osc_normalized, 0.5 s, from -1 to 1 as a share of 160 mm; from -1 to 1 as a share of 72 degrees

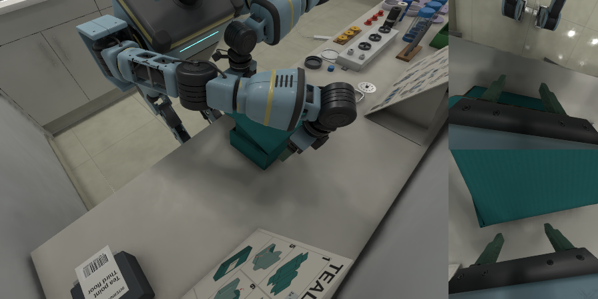R 628 -49 75, -28 -1 -96, -1 100 -1, 85. L 367 6 81, -1 1 -100, -2 100 1, 69. Base. Camera 773 -435 595, -45 38 -81, 70 71 -5

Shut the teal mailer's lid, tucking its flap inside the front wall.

[-0.082, -0.007, -0.012, -0.001, 0.012, -0.017, -0.54, 0.194, 0.027, 0.131, 0.000, -0.001, -0.019, -0.26, 0.000, 0.000, 0.000]
